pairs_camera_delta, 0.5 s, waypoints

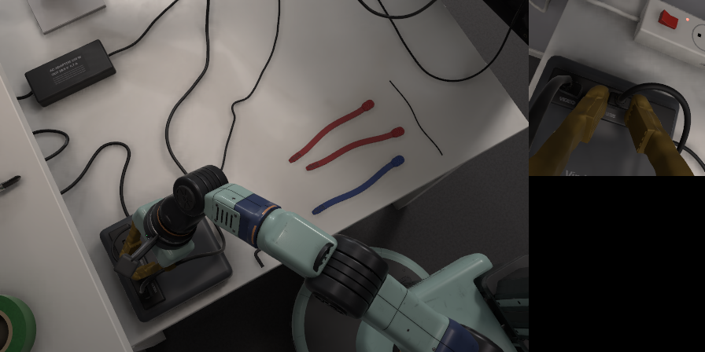R -195 131 791, -53 51 68, -57 -81 16, 17. Camera 895, 1 -26 -97

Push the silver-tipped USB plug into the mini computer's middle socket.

position x=-1 y=+4 z=+8 rotation rx=+0.6 ry=-0.5 rz=-0.2 grip=-17
